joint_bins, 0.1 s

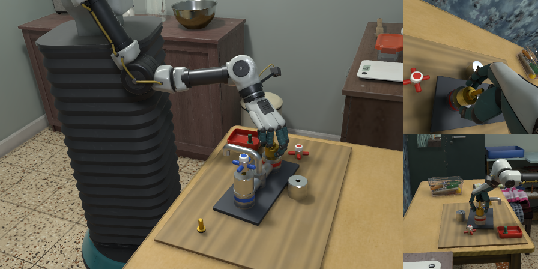R joints 18 0 79 -28 -72 52, 521 -301 89, 0 1 -100, 66 -75 -1, 42, tips 15 18 124, 24 75 126, 7 76 126, -10 40 66, -22 39 59. Torso joints 410. Base. Camera 512 -1253 682, -16 85 -50, 99 15 -7

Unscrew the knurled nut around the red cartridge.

141 125 107 118 109 168 112 128 128 128 128 128 128 128 128 128 128 128 128 128 128 128 128 128 128 128
